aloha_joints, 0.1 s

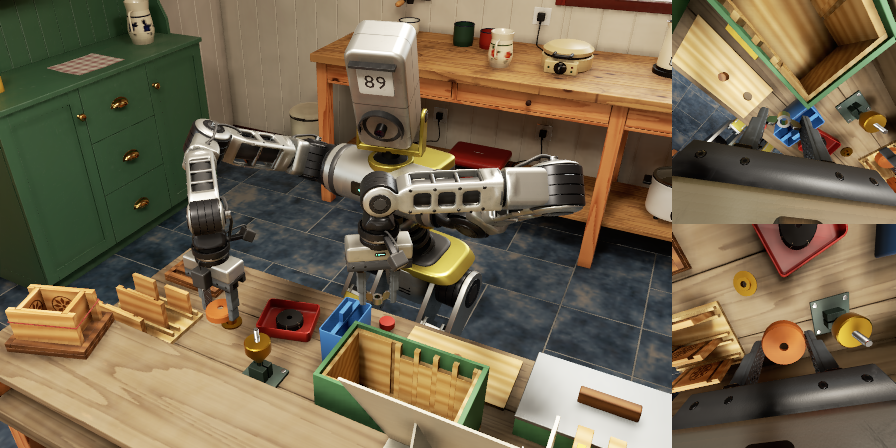R joints 117 18 -112 75 -62 84 -136, 508 -87 926, 0 0 -100, -11 99 0, 56. L joints 144 44 -122 109 -52 88 96, 376 194 1002, 0 0 -100, 68 -74 0, 44. Torso joints 277. Base. Camera 1100 675 1687, -67 -53 -52, -61 79 -2
[2.517, 0.763, -2.134, 1.898, -0.914, 1.536, 1.672, 0.40, 2.035, 0.319, -1.962, 1.313, -1.085, 1.473, -2.367, 0.51, 0.277, 0.000, 0.000, 0.000]

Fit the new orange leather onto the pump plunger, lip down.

[2.518, 0.763, -2.134, 1.897, -0.913, 1.537, 1.670, 0.31, 2.054, 0.171, -1.924, 1.153, -1.032, 1.543, -2.312, 0.49, 0.276, 0.000, 0.000, 0.000]
